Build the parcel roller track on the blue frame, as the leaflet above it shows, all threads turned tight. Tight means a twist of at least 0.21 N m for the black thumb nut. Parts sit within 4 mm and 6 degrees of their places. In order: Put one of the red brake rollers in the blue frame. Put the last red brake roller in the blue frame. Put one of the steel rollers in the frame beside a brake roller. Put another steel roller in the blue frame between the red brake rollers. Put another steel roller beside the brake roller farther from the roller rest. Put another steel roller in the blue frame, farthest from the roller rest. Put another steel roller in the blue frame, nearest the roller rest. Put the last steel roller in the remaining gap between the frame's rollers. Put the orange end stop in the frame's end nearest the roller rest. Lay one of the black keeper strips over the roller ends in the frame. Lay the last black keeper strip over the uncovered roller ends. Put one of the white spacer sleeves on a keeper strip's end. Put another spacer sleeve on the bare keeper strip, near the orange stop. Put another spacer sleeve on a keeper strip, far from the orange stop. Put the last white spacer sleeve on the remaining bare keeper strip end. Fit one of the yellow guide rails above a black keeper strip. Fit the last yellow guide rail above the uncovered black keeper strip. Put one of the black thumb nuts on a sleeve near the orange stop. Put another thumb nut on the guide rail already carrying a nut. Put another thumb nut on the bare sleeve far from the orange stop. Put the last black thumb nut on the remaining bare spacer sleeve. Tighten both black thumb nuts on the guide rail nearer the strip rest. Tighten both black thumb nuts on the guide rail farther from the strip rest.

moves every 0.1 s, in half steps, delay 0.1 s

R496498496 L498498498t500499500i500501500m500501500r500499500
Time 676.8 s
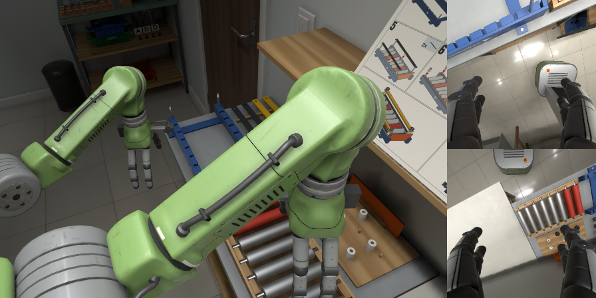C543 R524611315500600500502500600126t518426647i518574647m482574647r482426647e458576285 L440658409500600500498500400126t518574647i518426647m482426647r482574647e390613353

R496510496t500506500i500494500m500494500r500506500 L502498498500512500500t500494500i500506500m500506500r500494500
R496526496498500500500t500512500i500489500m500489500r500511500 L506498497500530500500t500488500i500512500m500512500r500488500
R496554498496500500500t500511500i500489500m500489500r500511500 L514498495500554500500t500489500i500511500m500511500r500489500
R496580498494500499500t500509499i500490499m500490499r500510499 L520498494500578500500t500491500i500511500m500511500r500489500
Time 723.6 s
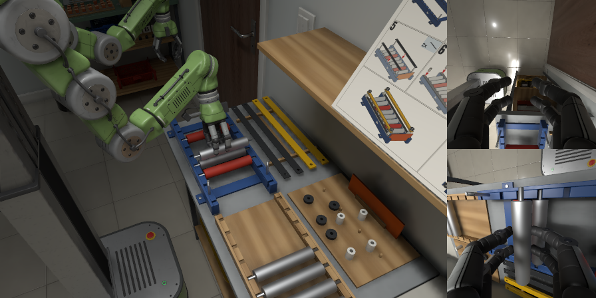C543 R487673443515592463466540585025t519481646i518522646m482521646r482480646e429632408 L438657565500600500592500538033t518525647i518475647m482475647r482525647e394618506

R474534561e509510535
R482526540e506502524 Le502496502
R490516521e503496512
R494508505e503496506
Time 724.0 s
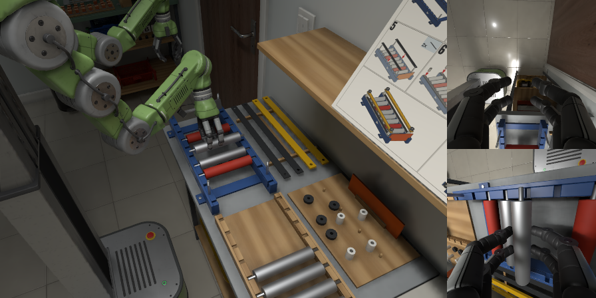C543 R483680453515592463465539585025t518481646i518522646m482521646r482480646e430633413 L437657565500600500592500538033t518525647i518475647m482475647r482525647e394619506

Re502498502
Re500500502
R500498498e502500504
Re502500504
Re502496504
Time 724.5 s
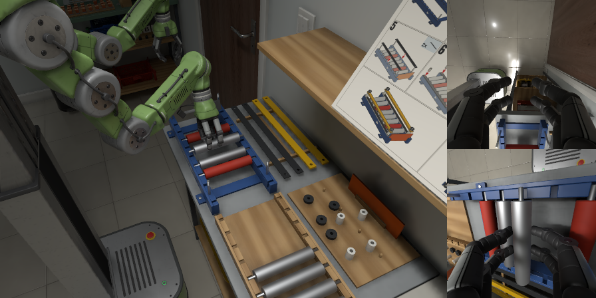C543 R483680454515592464465539585025t519481646i518522646m482521646r482480646e430633413 L437657565500600500592500538033t518525647i518475647m482475647r482525647e394619506

Re502498502
hold
hold
R498502496
R498508496
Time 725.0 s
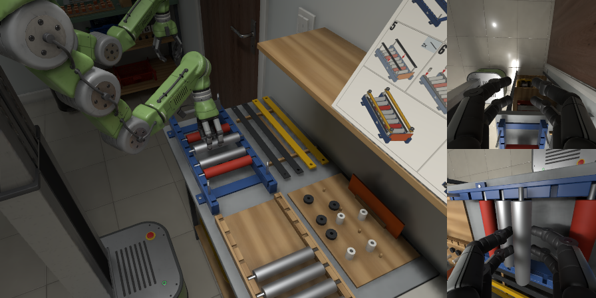C543 R483680453515592464465539585025t519481646i518522646m482521646r482480646e430633413 L437657565500600500592500538033t518525647i518475647m482475647r482525647e394618506

R498516496
R500522496500498500500
R500522496t500525488r500533484
R498516498
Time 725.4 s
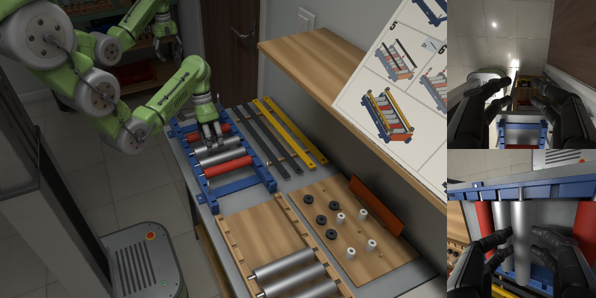C543 R483685453515592464465539585025t519481646i518522646m482521646r482480646e430633412 L437657565500600500592500538033t518525647i518475647m482475647r482525647e394618506

R498506498
hold
R500498498
hold
Rt500519491i500473488m500473488r500525489
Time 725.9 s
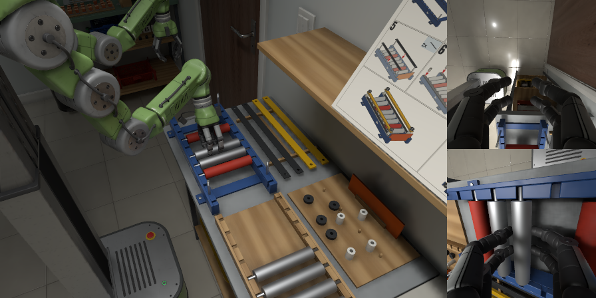C543 R483686453515592464465539585025t519481646i518522646m482521646r482480646e429633412 L437657565500600500592500538033t518525647i518475647m482475647r482525647e394618506

Rt500507497i500490497m500490497r500509497
Rt500499500i500501500m500501500r500499500
Rt500499500i500501500m500501500r500499500
Rt500499500i500501500m500501500r500499500
Rt500498500i500502500m500502500r500498500
Rt500497500i500503500m500503500r500497500
hold
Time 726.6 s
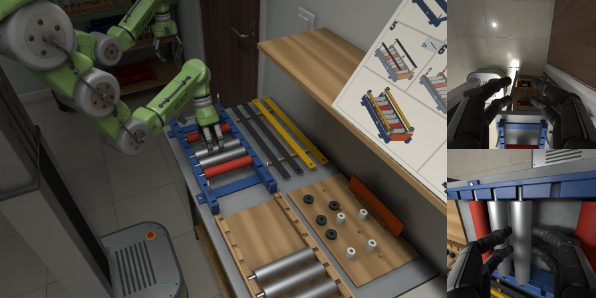C543 R483686453515592464465539585033t519477646i518525646m482525647r482476646e429633412 L437657565500600500592500538033t518525647i518475647m482475647r482525647e394618506

R498498498t500498500i500501500m500501500r500498500
R496488500
R496476504t500499500r500499500
R500462496500502500500
